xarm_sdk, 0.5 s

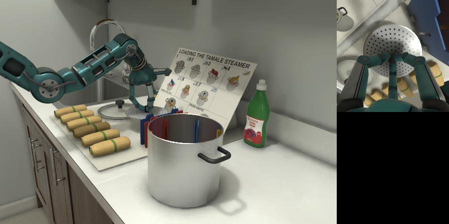R 412 -483 92, 0 -12 -99, -88 47 -6, 12, tips 0 -16 151, 11 6 150, -11 7 150. Camera -593 -561 449, 94 0 -35, 1 -100 2
arm.set_servo_cartesian([412.0, -483.2, 92.4, -176.5, -6.2, -118.5])
arm.set_gripper_position(67)
arm.move_thumb(0.0, -16.2, 150.9)
arm.move_index(11.1, 6.4, 150.0)
arm.move_middle(-11.5, 6.6, 150.3)

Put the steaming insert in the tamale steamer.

arm.set_servo_cartesian([336.9, -504.7, 202.0, -180.0, 0.0, -114.3])
arm.set_gripper_position(0)
arm.move_thumb(0.0, -3.3, 144.7)
arm.move_index(-3.8, -2.5, 140.8)
arm.move_middle(4.7, -2.3, 140.1)
